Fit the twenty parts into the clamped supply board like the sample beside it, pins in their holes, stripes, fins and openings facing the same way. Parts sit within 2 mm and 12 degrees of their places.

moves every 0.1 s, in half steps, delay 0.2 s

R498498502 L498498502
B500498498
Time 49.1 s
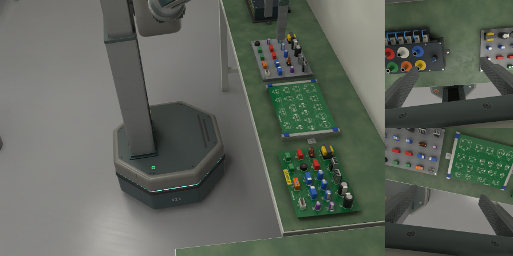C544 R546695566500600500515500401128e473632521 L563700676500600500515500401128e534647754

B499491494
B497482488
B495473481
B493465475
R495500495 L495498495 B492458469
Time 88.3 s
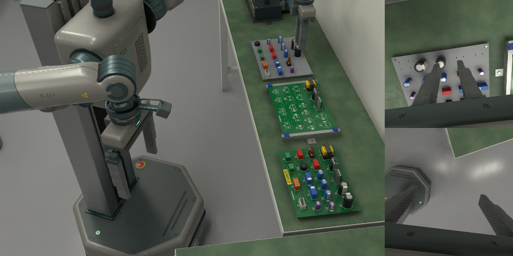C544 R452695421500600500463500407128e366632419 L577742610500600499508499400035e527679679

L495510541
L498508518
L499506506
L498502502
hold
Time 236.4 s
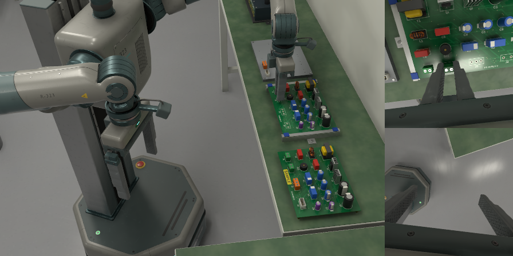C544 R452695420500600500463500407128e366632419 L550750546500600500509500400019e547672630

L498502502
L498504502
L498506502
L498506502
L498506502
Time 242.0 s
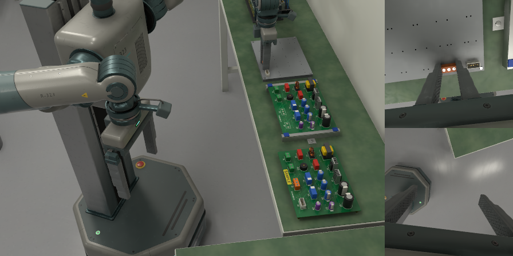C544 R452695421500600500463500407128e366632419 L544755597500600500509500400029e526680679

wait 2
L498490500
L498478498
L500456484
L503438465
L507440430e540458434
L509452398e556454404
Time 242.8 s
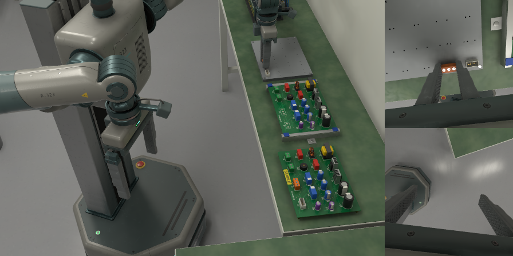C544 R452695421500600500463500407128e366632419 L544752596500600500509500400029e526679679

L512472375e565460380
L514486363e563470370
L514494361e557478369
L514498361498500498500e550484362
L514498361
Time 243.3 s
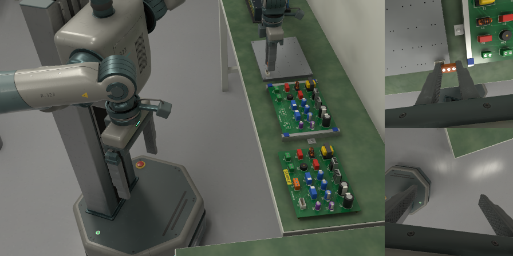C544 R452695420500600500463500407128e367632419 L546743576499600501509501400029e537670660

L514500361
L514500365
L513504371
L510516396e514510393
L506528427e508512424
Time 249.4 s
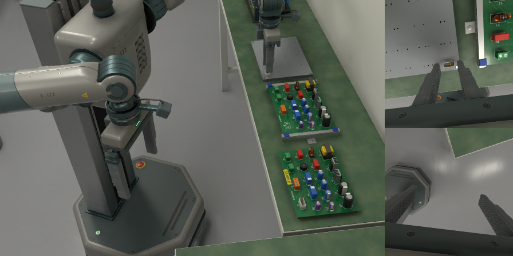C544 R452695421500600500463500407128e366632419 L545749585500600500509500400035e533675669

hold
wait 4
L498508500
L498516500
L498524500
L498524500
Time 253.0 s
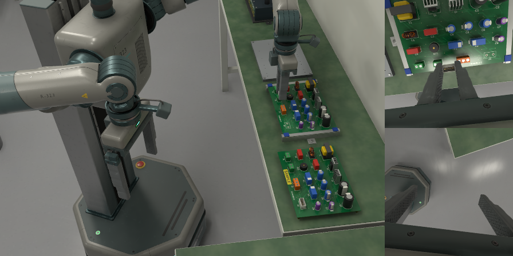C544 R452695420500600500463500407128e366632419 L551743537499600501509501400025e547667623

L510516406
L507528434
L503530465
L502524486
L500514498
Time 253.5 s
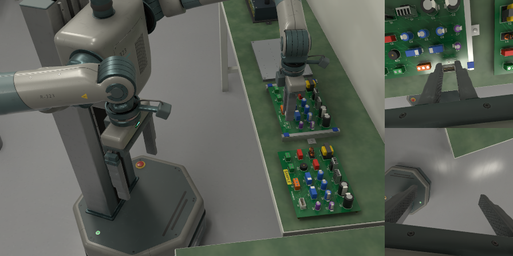C544 R451695420500600500463500407128e366632419 L553746516500600501509501400025e547670601

hold
hold
hold
hold
hold
hold
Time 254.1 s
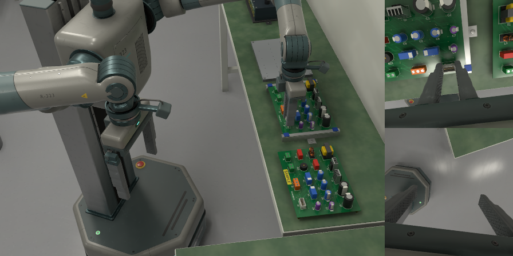C544 R451695420500600500463500407128e366632419 L553749514500600500509500400025e547672599

L499498504
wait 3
L498502502
L498506502
L498508502
L498506502
L498504502
L498504502
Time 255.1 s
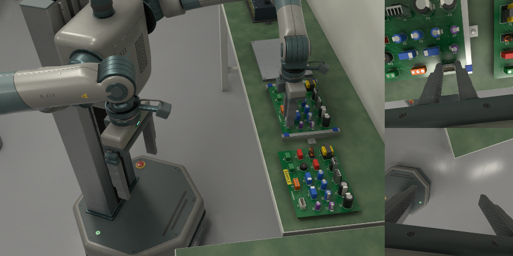C544 R451695420500600500463500407128e366632419 L553750515500600500509500400025e548672599

hold
L498502502
L498504502
L498506502
L500506502
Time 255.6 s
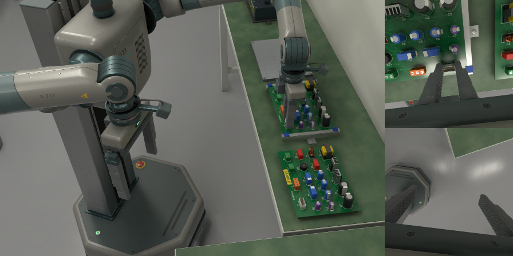C544 R451695420500600500463500407128e366632419 L553751515500600500509500400025e548673599

L500506502
hold
hold
hold
L498498502500500500510
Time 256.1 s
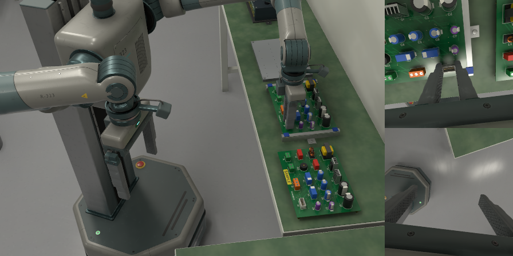C544 R451695420500600500463500407128e366632419 L553752515500600500509500400025e548674599

L498498502500500500506
hold
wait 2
L498494502
L498484502
L498462502
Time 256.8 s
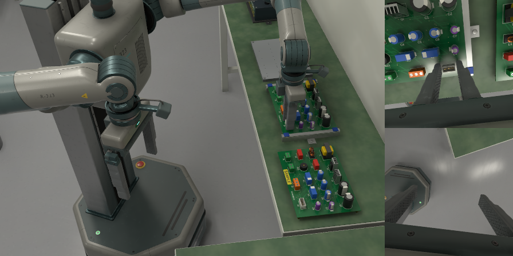C544 R451695420500600500463500407128e366632419 L553752515500600500509500400031e548674599

L499440504e492462503
L499420504
L499408508500500500540
L497404523500500500540
L495402541500500500540
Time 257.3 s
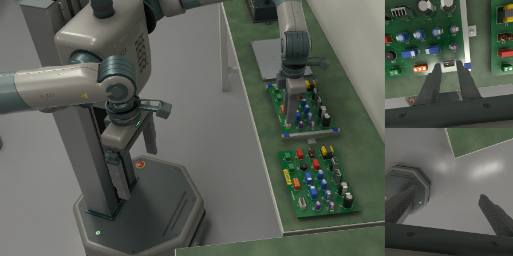C544 R452695420500600500463500407128e366632419 L553744515500600500509500400031e547669599

L495402569500500500540
L492402590500500500540
L491406600500500500521
L490416594e483460585
L491438572
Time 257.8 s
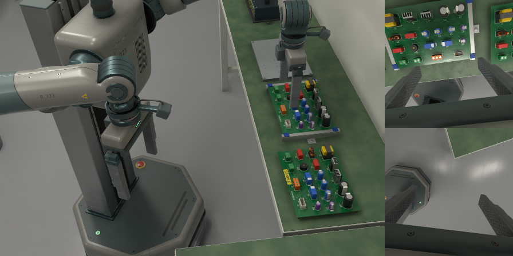C544 R452695420500600500463500407128e366632419 L552724524500600500509500400119e545658609

L494460547
L497480525
hold
hold
hold
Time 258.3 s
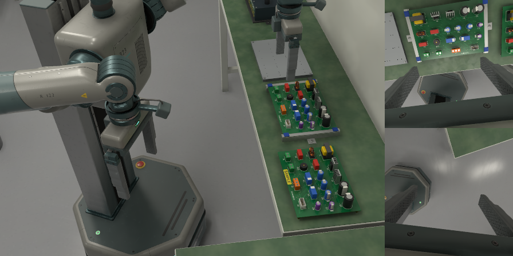C544 R451695420500600500463500407128e366632419 L551712537500600500509500400128e542652622

hold
L498498502
hold
hold
hold
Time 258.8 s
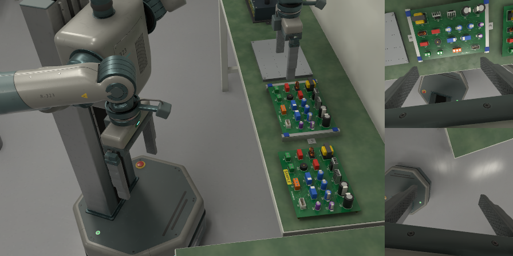C544 R451695420500600500463500407128e366632419 L551712538500600500509500400128e542652622

hold
hold
hold
hold
hold
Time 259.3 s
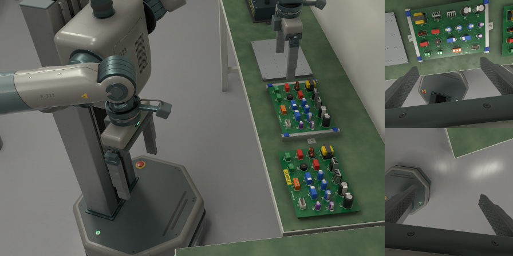C544 R451695420500600500463500407128e366632419 L551712538500600500509500400128e542652622

done
